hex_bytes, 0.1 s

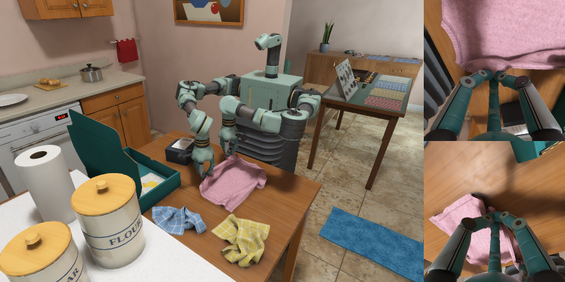R -45 646 842, 0 100 0, 14 0 99, 0, tips 0 -4 147, 5 3 148, -10 8 147. L 67 626 979, 0 100 0, -25 0 -97, 0, tips 0 7 147, 7 -5 148, -4 -3 147. Base. Camera 710, -1 50 87, 100 1 0

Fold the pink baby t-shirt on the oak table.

7CE7E5815800800800AEC80080080080080080080080080084782281D8008017D6AC3800800800800800800800800800800800800
